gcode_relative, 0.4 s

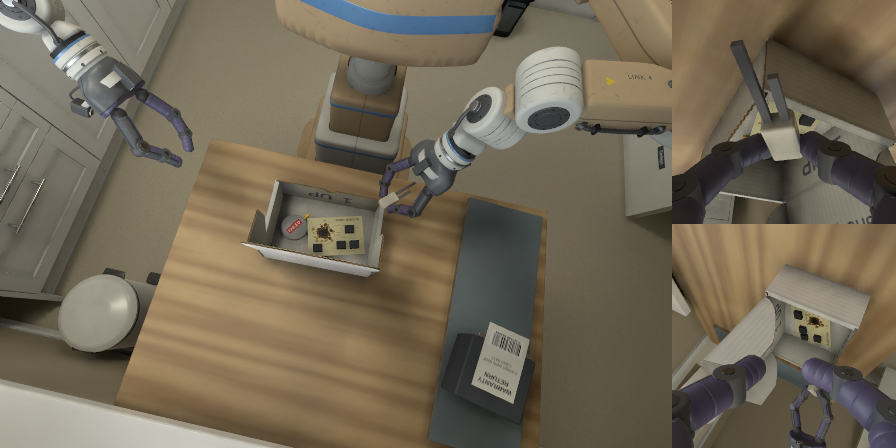R 429 -270 1052, 33 64 -69, -90 0 -43, 22, tips 0 -20 146, 0 19 146. L 394 85 947, 28 -42 -87, 83 56 0, 16, tips 0 17 146, 0 -16 146. Base. Camera 641 5 1547, -28 -1 -96, -20 98 5

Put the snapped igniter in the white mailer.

T1 G91 G1 X0.5 Y-1.6 Z-0.6 A0.0 B0.0 C0.0 S23.1
T2 G91 G1 X25.1 Y-67.8 Z-3.0 A0.0 B0.0 C0.0 S1.0
T2 M100 (thumb) 0.0 -1.6 -1.0
T2 M100 (index) 0.0 3.4 -1.6
